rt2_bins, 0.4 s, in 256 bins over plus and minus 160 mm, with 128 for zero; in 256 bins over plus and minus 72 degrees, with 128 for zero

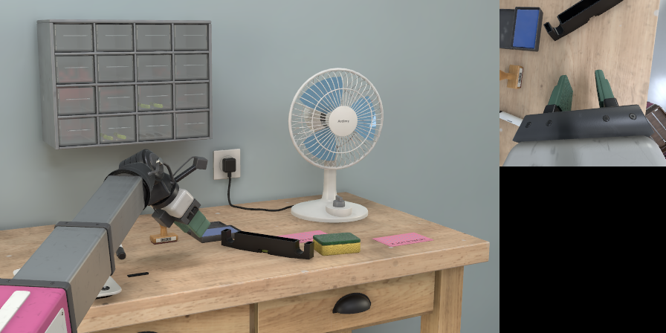R 921 101 969, 60 -35 -72, -50 -87 1, 40. Camera -470 -500 1373, 93 32 -18, 32 -95 0

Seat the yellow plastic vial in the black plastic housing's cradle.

0 63 182 117 126 124 106 147
